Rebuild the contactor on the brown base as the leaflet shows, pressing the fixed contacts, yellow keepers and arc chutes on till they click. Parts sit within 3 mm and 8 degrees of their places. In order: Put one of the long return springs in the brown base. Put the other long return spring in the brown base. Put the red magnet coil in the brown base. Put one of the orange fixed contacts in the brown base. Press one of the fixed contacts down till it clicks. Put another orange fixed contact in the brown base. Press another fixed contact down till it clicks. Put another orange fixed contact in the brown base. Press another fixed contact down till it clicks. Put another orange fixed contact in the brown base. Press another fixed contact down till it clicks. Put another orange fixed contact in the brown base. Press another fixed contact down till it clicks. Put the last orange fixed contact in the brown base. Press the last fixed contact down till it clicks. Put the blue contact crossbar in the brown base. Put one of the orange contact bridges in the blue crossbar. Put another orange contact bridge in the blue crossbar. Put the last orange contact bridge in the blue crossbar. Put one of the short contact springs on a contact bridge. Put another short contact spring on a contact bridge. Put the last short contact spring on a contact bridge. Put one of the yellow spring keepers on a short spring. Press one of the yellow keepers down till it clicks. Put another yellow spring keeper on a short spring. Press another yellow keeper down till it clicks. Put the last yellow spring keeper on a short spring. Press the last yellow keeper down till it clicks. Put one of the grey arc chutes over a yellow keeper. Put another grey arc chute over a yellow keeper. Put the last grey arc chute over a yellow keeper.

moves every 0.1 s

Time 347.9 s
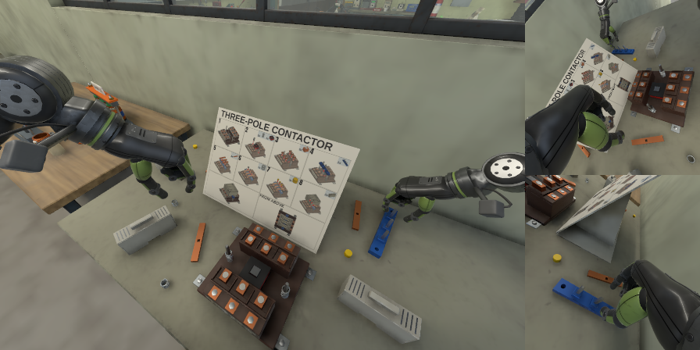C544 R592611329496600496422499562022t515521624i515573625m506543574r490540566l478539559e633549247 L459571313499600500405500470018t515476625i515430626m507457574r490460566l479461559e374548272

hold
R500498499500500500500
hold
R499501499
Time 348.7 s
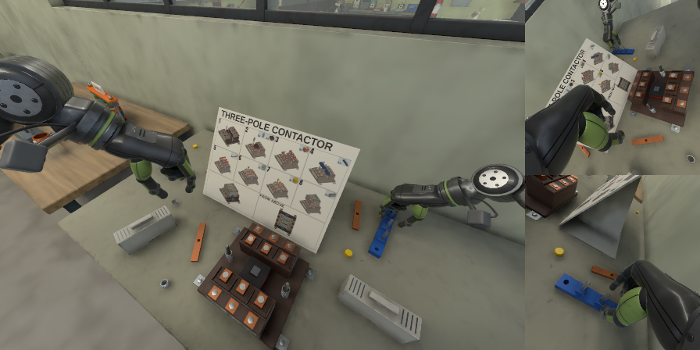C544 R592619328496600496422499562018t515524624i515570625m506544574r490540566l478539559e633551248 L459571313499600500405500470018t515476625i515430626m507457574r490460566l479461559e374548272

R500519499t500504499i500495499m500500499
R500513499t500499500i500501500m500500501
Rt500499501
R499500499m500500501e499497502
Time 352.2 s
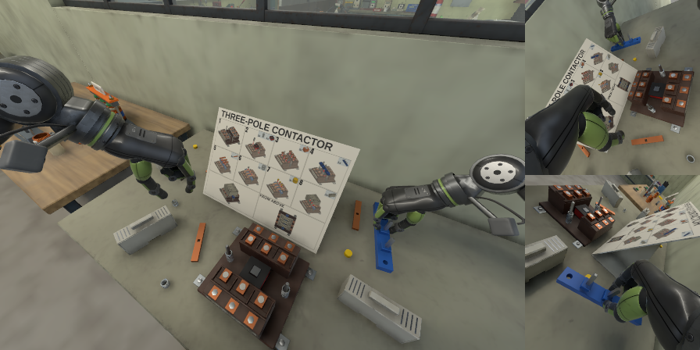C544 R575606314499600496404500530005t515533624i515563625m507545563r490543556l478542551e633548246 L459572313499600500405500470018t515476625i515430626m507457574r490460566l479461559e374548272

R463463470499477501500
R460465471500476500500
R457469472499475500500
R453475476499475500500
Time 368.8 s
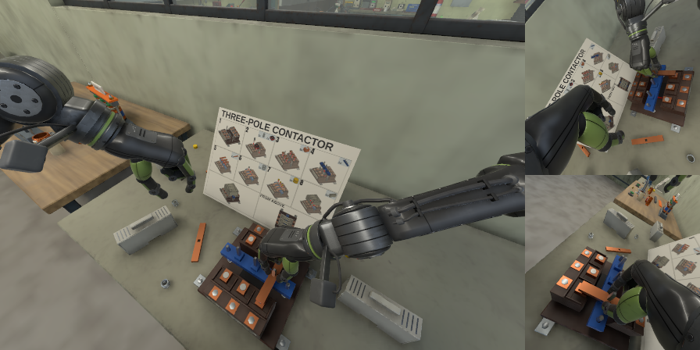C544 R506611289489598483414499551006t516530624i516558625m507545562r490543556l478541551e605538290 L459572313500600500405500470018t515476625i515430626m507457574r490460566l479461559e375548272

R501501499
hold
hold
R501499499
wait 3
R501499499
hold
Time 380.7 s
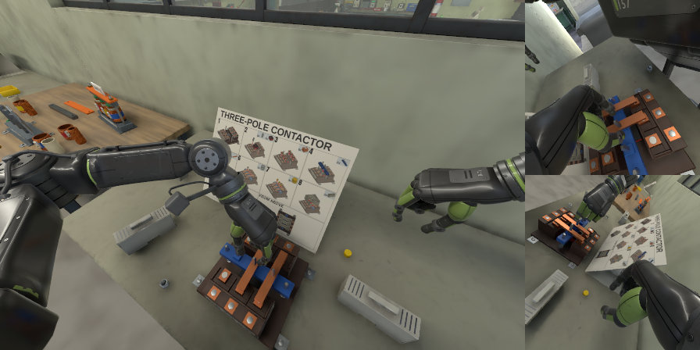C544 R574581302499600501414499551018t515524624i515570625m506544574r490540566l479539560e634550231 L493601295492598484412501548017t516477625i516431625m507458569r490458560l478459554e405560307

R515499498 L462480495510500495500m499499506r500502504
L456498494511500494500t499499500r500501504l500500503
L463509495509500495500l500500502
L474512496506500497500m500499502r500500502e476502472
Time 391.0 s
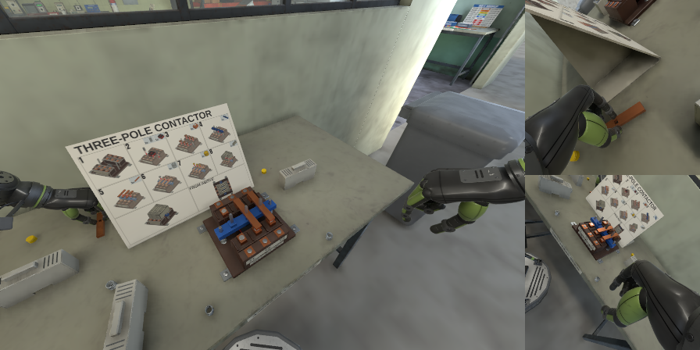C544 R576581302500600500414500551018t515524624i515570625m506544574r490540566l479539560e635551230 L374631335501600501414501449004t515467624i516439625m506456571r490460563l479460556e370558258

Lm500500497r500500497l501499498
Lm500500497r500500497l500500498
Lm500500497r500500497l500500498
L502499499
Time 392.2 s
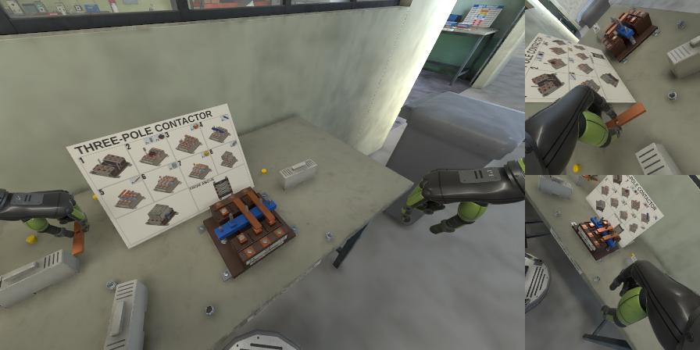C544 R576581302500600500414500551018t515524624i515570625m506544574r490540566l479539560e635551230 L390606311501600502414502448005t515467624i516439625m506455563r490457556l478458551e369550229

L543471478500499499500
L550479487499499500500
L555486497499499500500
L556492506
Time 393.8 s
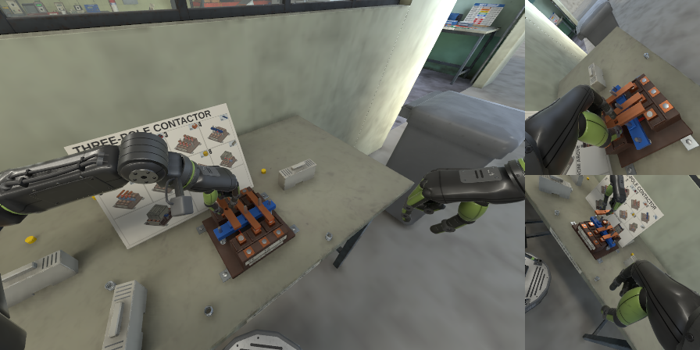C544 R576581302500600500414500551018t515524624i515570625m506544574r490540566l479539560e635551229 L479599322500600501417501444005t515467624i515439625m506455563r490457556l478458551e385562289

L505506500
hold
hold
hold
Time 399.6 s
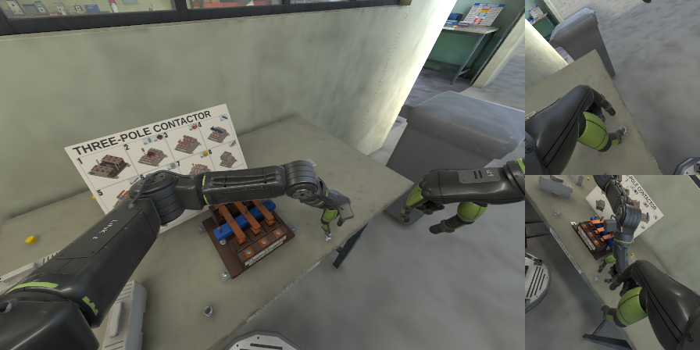C544 R576581302500600500414500551018t515524624i515570625m506544574r490540566l479539560e634551229 L550619322512597480415500447018t514476624i515431625m507456574r490460566l479461560e446580315

hold
hold
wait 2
L498499499
hold
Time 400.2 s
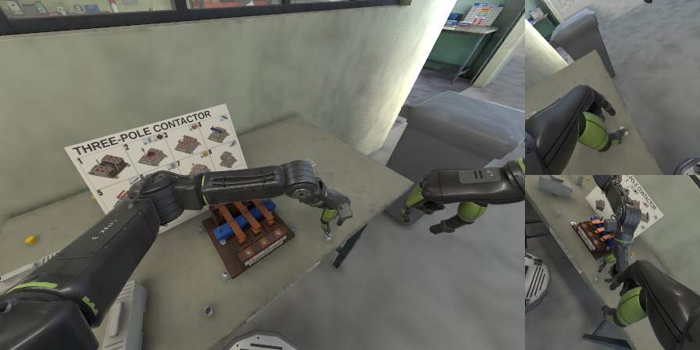C544 R576581302500600500414500551018t515524624i515570625m506544574r490540566l479539560e634551229 L550619322513597480415500447018t514476624i515431625m507456574r490460566l479461560e446580315

L498499500
hold
hold
L498508498t501499500
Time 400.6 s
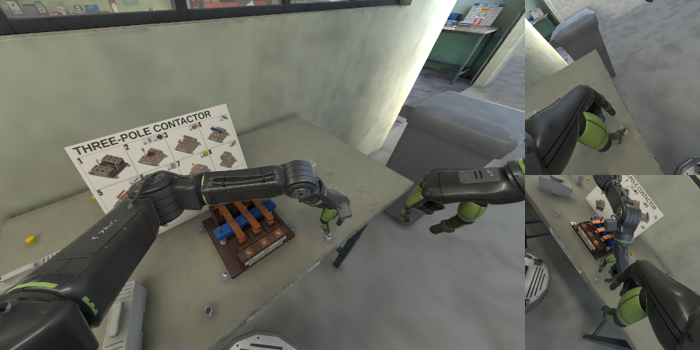C544 R576581302500600500414500551018t515524624i515570625m506544574r490540566l479539560e634551229 L549619322513597480415500447018t514476624i515431625m507456574r490460566l479461560e446580315

L496517498t501494499i500504499m500500499r500500499l500500499
L496520499t501499500i499500500m499500500r500499500l499500500
L498518499t500495499i500504499m500500499r500500499l500500499
L499514499t500502500i500499500m500500501r500500501l500500501
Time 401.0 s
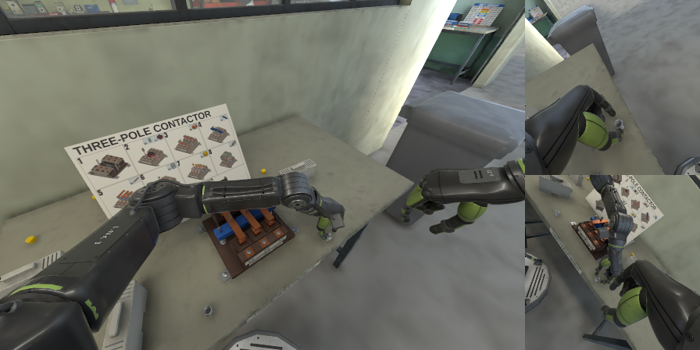C544 R576581302500600500414500551018t515524624i515570625m506544574r490540566l479539560e635551229 L549628322513597480415500447012t515472624i515433625m506456574r490460566l478461559e445584313

L499509498
L499504499
Li500500501
hold
hold
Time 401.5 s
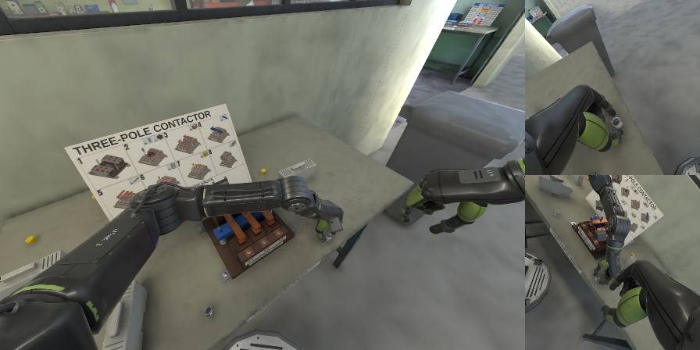C544 R576581302500600500414500551018t515524624i515570625m506544574r490540566l479539560e634551229 L549630322513597480415500447015t515474624i515431626m506456575r490460567l478461560e445586312

Lt500496501i500506500
hold
Lt500495500i500506500
Lt500494500i501506500
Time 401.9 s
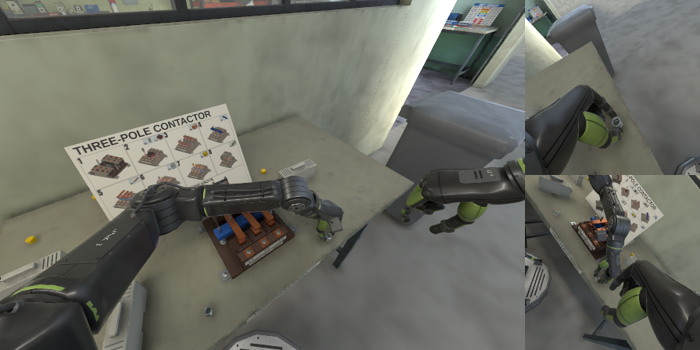C544 R576581302500600500414500551018t515524624i515570625m506544574r490540566l479539560e634551229 L549630322513597480415500447008t515470625i515438626m506456575r490460567l478461560e445586312

Lt500494500i501506500
Lt500499499i500503499
Lt500495498i500507498m500500498r500500498l501500498
Lt501493497i501508497m500500497r500500497l501500497
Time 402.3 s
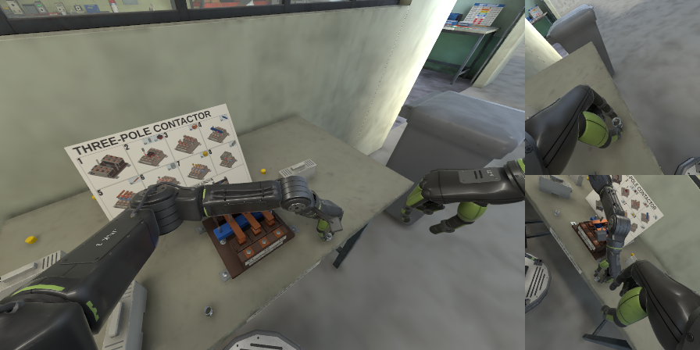C544 R576581302500600500414500551018t515524624i515570625m506544574r490540566l479539560e634551229 L549630322513597480415500447006t515469624i516440626m506456574r490460565l479461559e445586312

Lt500491498m500500497r500500497
Lt501492498m500500497r500500497l501500497
Lm500500497r500500497
Lm500500497r500500497l500500498
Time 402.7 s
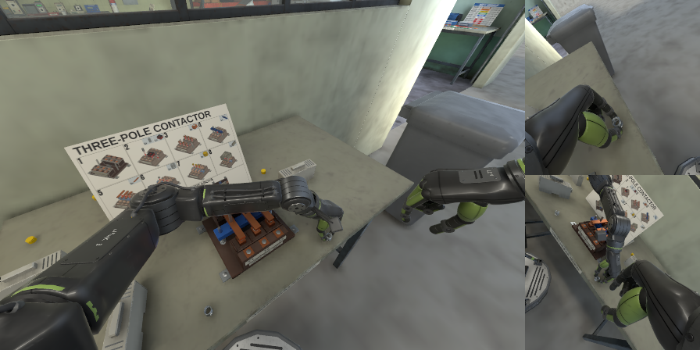C544 R576581302500600500414500551018t515524624i515570625m506544574r490540566l479539560e634551229 L549630322513597480415500447005t515469624i516440625m507456570r490460561l479461555e445586312

hold
L498497499m500500497r500499498l500499498
L494489500
L487479502
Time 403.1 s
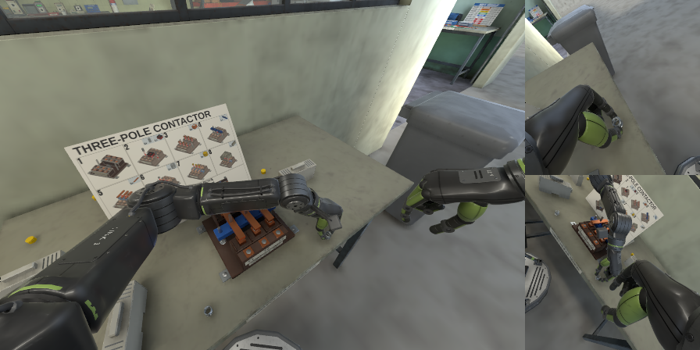C544 R576581302500600500414500551018t515524624i515570625m506544574r490540566l479539560e634551229 L547627322513597480415500447005t515468624i516440625m507456567r490459559l479460553e444585313

L475472506m500500498r499499499l500499499
L465469509e469481504
L460468510e465480502
L459468510e466481499
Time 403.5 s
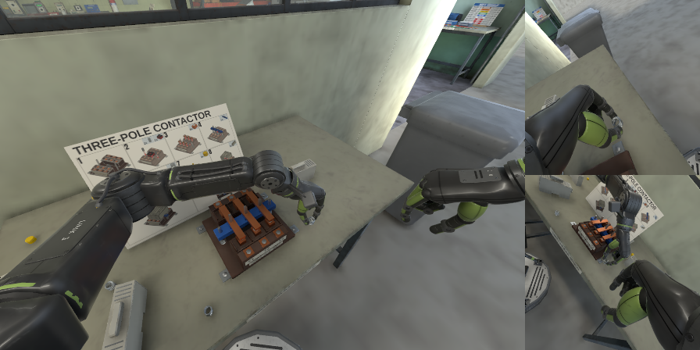C544 R576581302500600500414500551018t515524624i515570625m506544574r490540566l479539560e635551229 L532614327513597481416501446005t515468624i516440625m507456565r490458559l478459553e431577314

L459470510e466483496
L458472511e467484494
L457476511e466486491
L456478511500500500500
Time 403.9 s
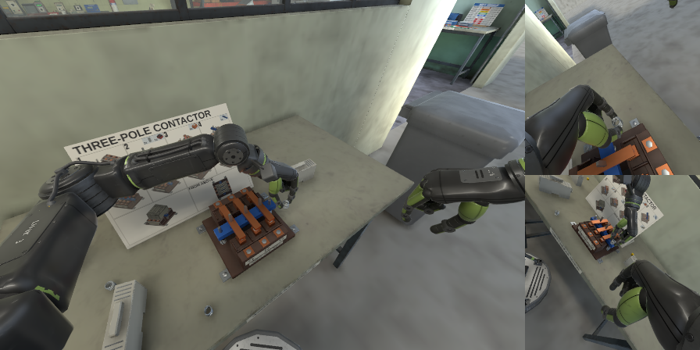C544 R576581302500600500414500551018t515524624i515570625m506544574r490540566l479539560e635551229 L513602332513597481416501446005t515468624i516440625m507456565r490458559l478459553e415571311

L457480511
L461484509
L473494506
L486503503
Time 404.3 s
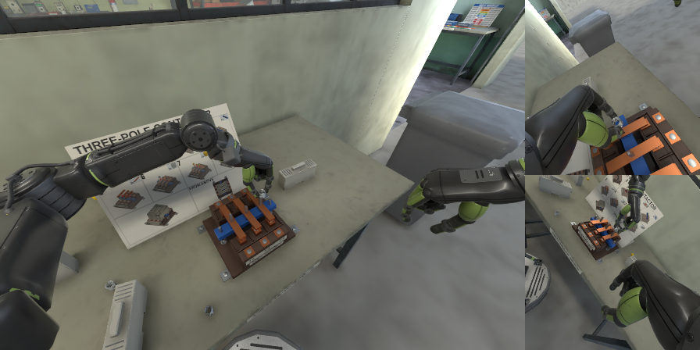C544 R576581302500600500414500551018t515524624i515570625m506544574r490540566l479539560e635551229 L500598336513597481416501446005t515468624i516440625m507456565r490458559l478459553e404568306

L494504501
L498501500
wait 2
L499499499
L499500500
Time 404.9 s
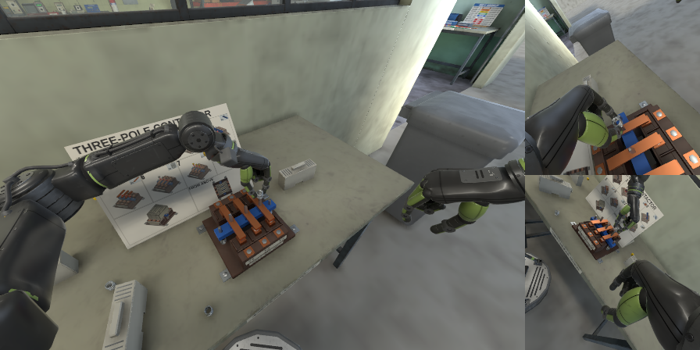C544 R576581302500600500414500551018t515524624i515570625m506544574r490540566l479539560e635551229 L499599336513597481416500446005t515468624i516440625m507456565r490458559l478459553e403568305

L499501500
L499502499
L499502499
L499503499
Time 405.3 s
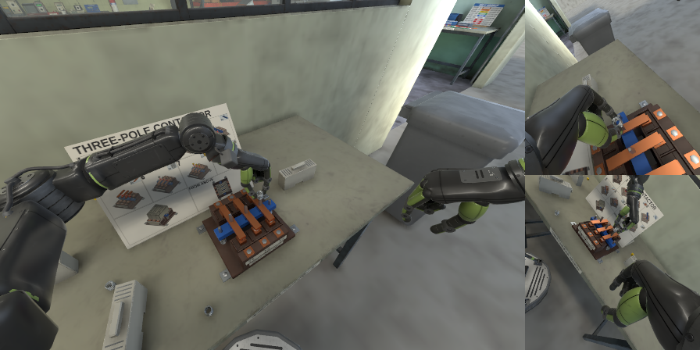C544 R576581302500600500414500551018t515524624i515570625m506544574r490540566l479539560e635551229 L499600336513597481416500446005t515468624i516440625m507456565r490458559l478459553e403569305

L499503499
L499503499
L499502499
hold
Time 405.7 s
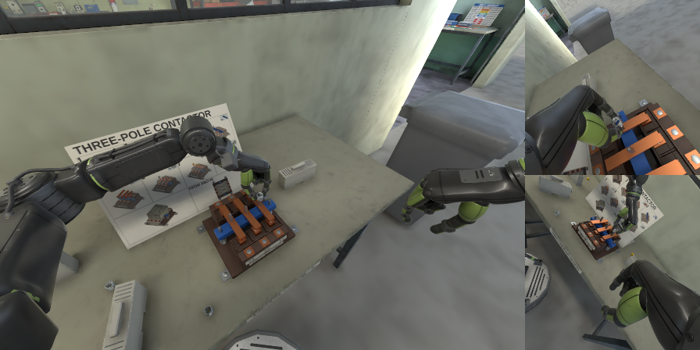C544 R576581302500600500414500551018t515524624i515570625m506544574r490540566l479539560e635551229 L499602336513597481416500446005t515468624i516440625m507456565r490458559l478459553e403570304

hold
L499509499
L499517499
L499515499
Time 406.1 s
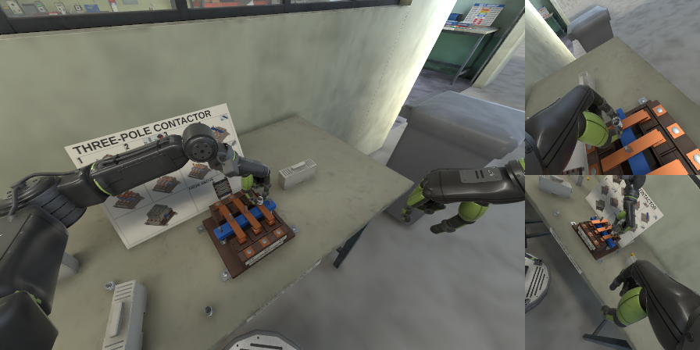C544 R576581302500600500414500551018t515524624i515570625m506544574r490540566l479539560e635551229 L499606336513597480416500446005t515468624i516440625m507456565r490458559l478459553e403572304

L499509500
hold
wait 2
Lt501496499i501503499
Lt500501500i500501500
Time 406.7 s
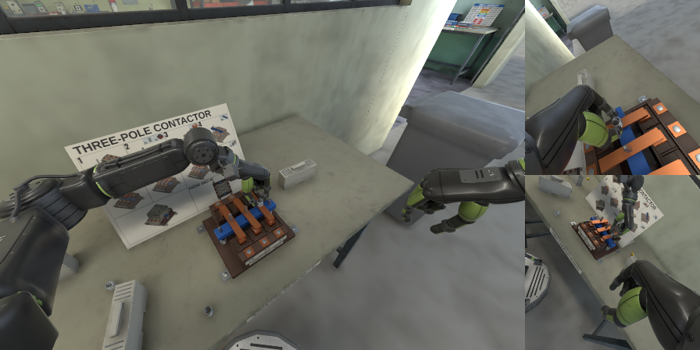C544 R576581302500600500414500551018t515524624i515570625m506544574r490540566l479539560e635551229 L499608336513597481416500446006t515469624i516440626m507456565r490458559l478459553e403573303

Lt500502500i500498500
L499498499t500504500i499496500
Lt500507500i499491500m500500502r500500502l500500502
Lt500505500m500499504r500500503
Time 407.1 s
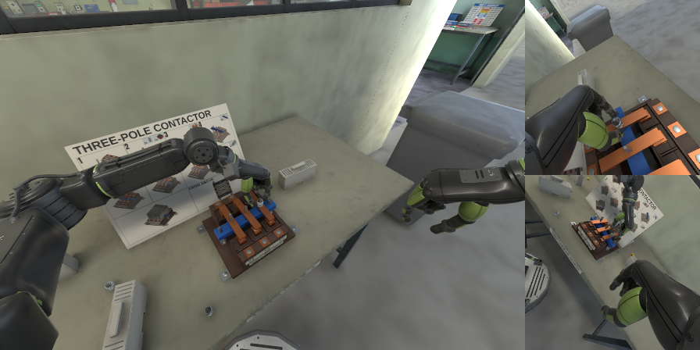C544 R576581302500600500414500551018t515524624i515570625m506544574r490540566l479539560e635551229 L499608336513597481416500446015t515475624i515433626m507456566r490459560l478459554e403573303

Lm500500504r500500504l501502503
Li500499500m499500504l501502503
Lr500500502l501501504
Lm500500502r500500502l500500502
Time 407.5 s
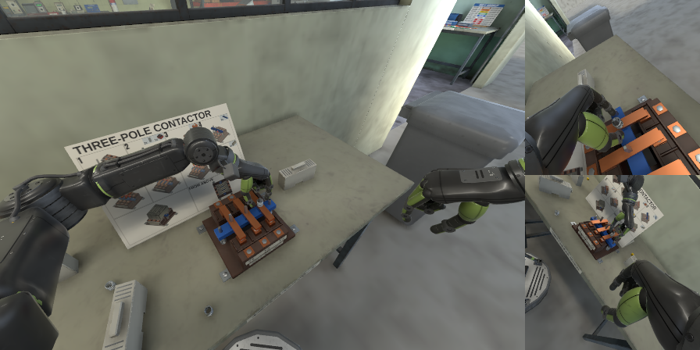C544 R576581302500600500414500551018t515524624i515570625m506544574r490540566l479539560e635551229 L499608336513597481416500446018t515476624i515430626m506456571r490459563l479461558e403573303

Lm500500502r500500502l500500502
Lm500500502
L499492498m500500502r500501501
L499480497m500500502
L497475485500507500500r500501501
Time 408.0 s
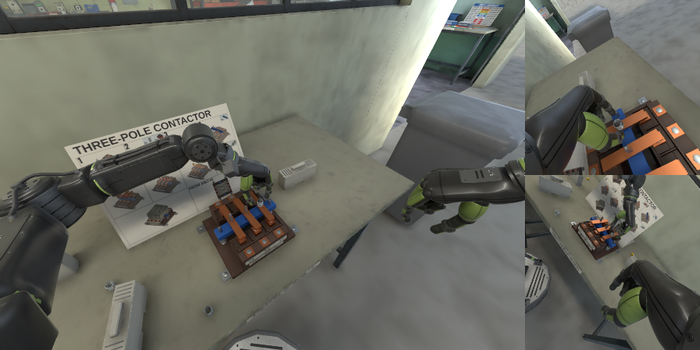C544 R576581302500600500414500551018t515524624i515570625m506544574r490540566l479539560e635551229 L499604336513597481416501446018t515476624i515430626m506456573r490459565l478461559e403571304

L494479464500518501500e494490498
L492485450500525500500e491493495
L491490446500527500500
L489495448499528500500
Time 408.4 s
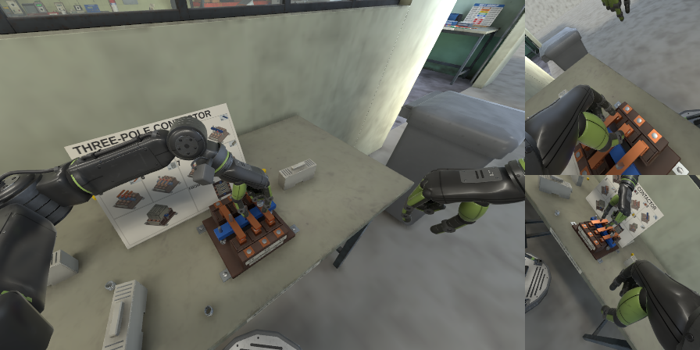C544 R576581302500600500414500551018t515524624i515570625m506544574r490540566l479539560e635551229 L496597317505597478403500477018t515476624i515430626m506456574r490460566l478461559e399568302

L486501450499528500500
L482509453499528500500
L477516456499528500500
L473523459499529500500
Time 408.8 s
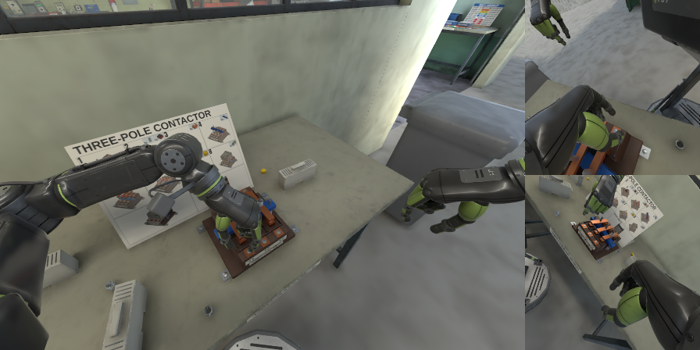C544 R576581302500600500414500551018t515524624i515570625m506544574r490540566l479539560e635551229 L488600296496597477402500519018t515476624i515430626m506456574r490460566l478461559e396572298

L471528462500528500500
L471530464500527500500e489509486
L472529467499525501500
L478524474499520501500
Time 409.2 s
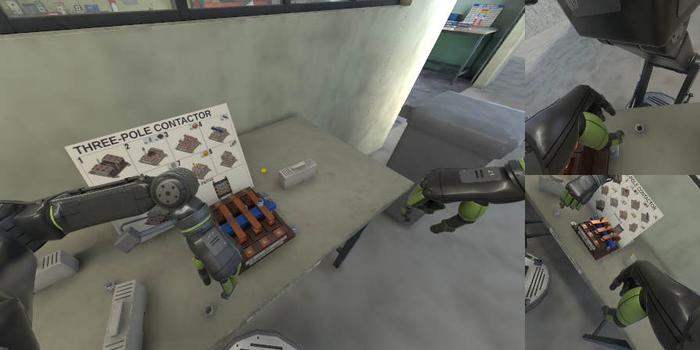C544 R576581302500600500414500551018t515524624i515570625m506544574r490540566l479539560e635551229 L475613281487597481418500557018t515476624i515430626m506456574r490460566l478461559e391576292

L485518483500513500500
L492511491500507500500
L497504496
L499500499
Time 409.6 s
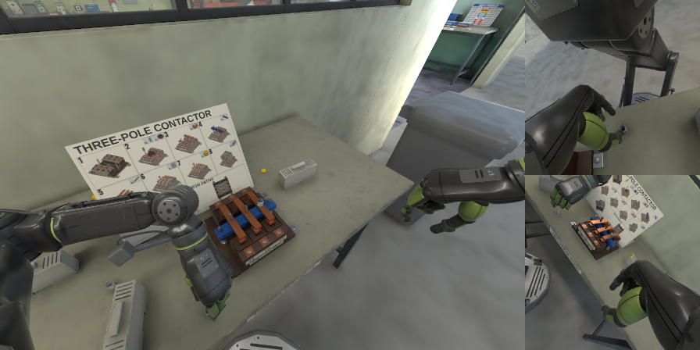C544 R576581302500600500414500551018t515524624i515570625m506544574r490540566l479539560e635551229 L471619276484597483426500567018t515476624i515430626m506456574r490460566l478461559e390579290

hold
hold
L499509500t500499500i500502500
L499518500
L499520500t500499500
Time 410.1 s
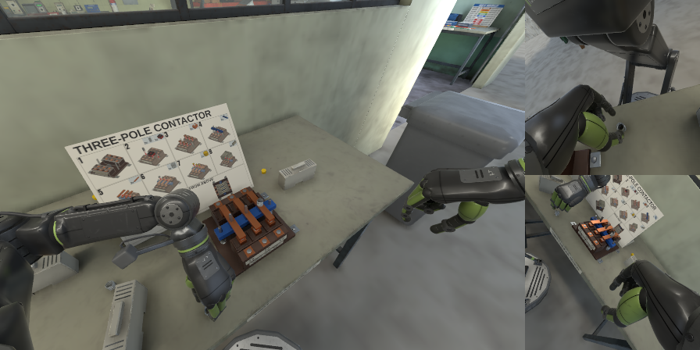C544 R576581302500600500414500551018t515524624i515570625m506544574r490540566l479539560e635551229 L471623276484597482426500567017t515475624i515431626m506456574r490460566l478461559e390580289

L499519500
L499514500
L499509499
L499504499
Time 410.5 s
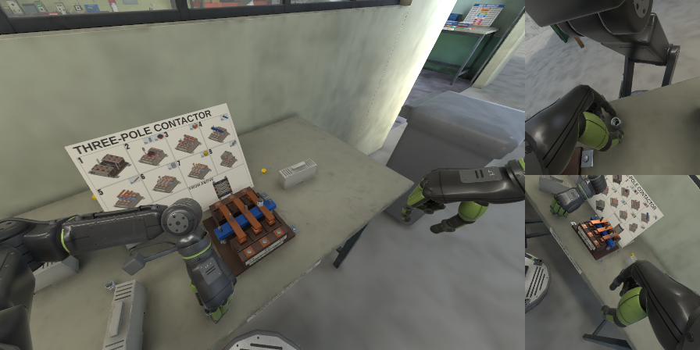C544 R576581302500600500414500551018t515524624i515570625m506544574r490540566l479539560e635551229 L471630277484597482426500567016t515475624i515432626m506456574r490460566l478461559e390583288

hold
hold
Lt500495500i500507500
hold
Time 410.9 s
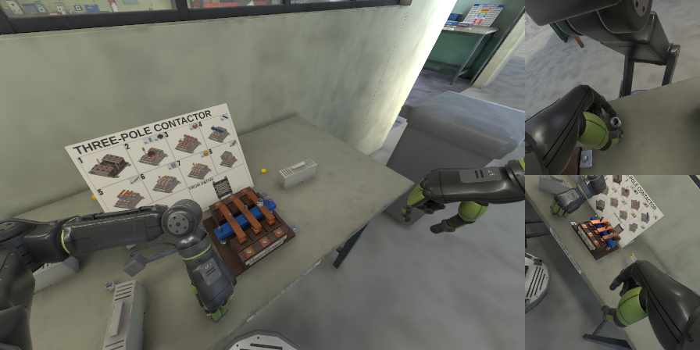C544 R576581302500600500414500551018t515524624i515570625m506544574r490540566l479539560e635551229 L471630277484597482426500567012t515472624i515435626m506456574r490460566l478461559e390583288

Lt500495500i501507500
Lt500496500i501507500
Lt500496500i501507500
Lt500498499i500504498
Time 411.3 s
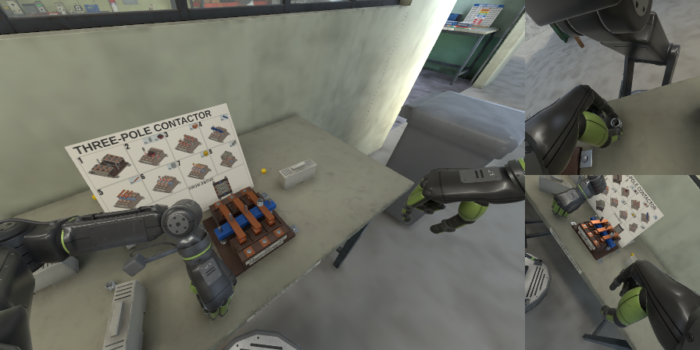C544 R576581302500600500414500551018t515524624i515570625m506544574r490540566l479539560e635551229 L471630277485597482426500567006t515470625i516441627m506456574r490460566l478461559e390583288

Lt501493498i501507497m500500498r500499498l501500498
Lm500500497r500500497
Lt501491498i501507498m500500497r500500497l501500497
Lm500500497r500500497
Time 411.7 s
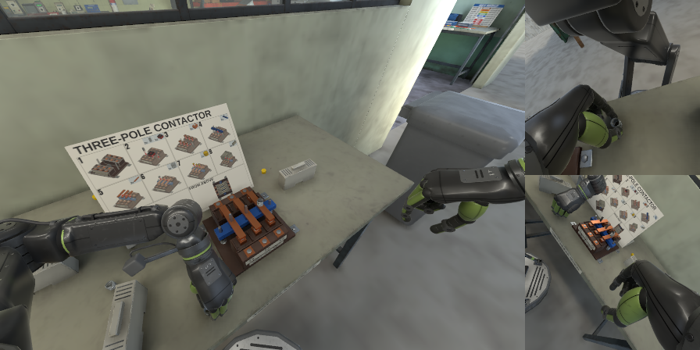C544 R576581302500600500414500551018t515524624i515570625m506544574r490540566l479539560e635551229 L471630277484597482426500567006t515469624i516441626m506456571r490460563l479461557e390583288

Lt500492498m500500497r500500497l500500498
Li501508498m500500497r500500497l500500498
hold
L500498501t501493498m500500497r500499498l500499498
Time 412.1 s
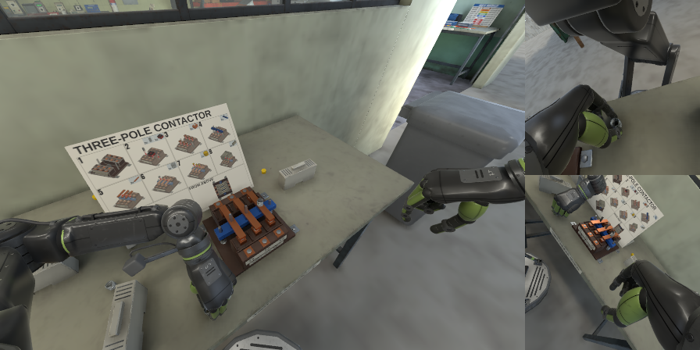C544 R576581302500600500414500551018t515524624i515570625m506544574r490540566l479539560e635551229 L471630277484597482426500567006t515469624i516441626m506456568r490460560l479461554e390583288

L501488505500497500500
L503477511500492500500
L507468523500485500500r500499499l500499499
L511464533500478500500
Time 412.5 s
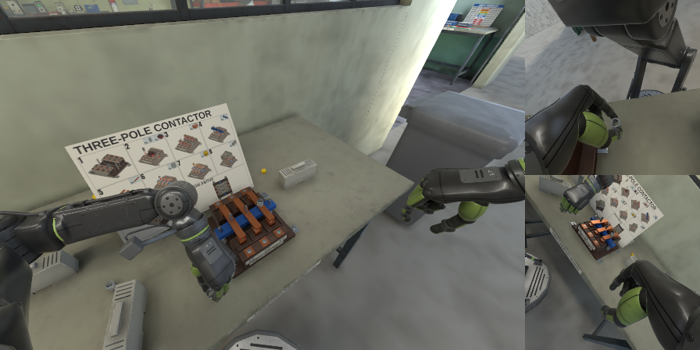C544 R576581302500600500414500551018t515524624i515570625m506544574r490540566l479539560e635551229 L474619285488597480415500553006t515469624i516442626m506456566r490459558l478459553e389579289

L512462537500475500500
L512462538500475500500e500481508
L513466541500475500500
L514470543500475500500
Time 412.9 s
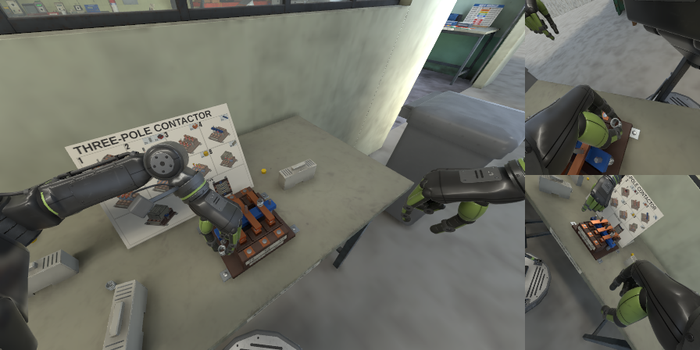C544 R576581302500600500414500551018t515524624i515570625m506544574r490540566l479539560e635551229 L480604302496597476401500517006t515469624i516442626m506456566r490458558l478459552e390572293

L515477546500475499500
L515484547501475499500
L515489546501476500500
L514493541501479500500
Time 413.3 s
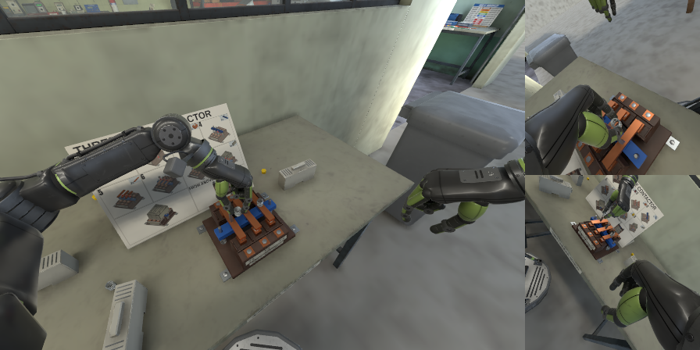C544 R576581302500600500414500551018t515524624i515570625m506544574r490540566l479539560e635551229 L487597323505597476402500480006t515469624i516442626m506456566r490458558l478459552e395569298

L509501528501486500500
L504508515501492500500e504500503
L501507505e501499501
hold
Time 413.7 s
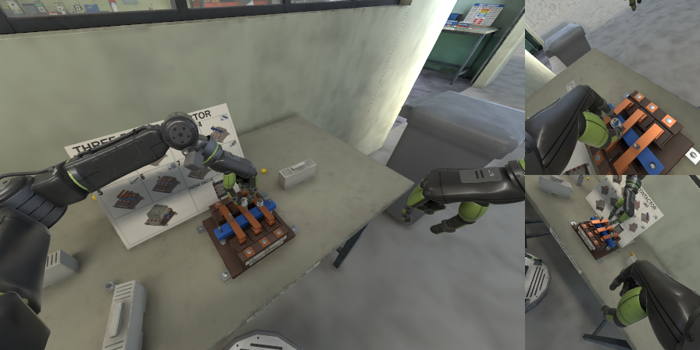C544 R576581302500600500414500551018t515524624i515570625m506544574r490540566l479539560e635551229 L490599329507597477405500470006t515469624i516442626m506456566r490458558l478459552e397568300

hold
hold
L500499499500500500500
L501499499t502493499
L501500499
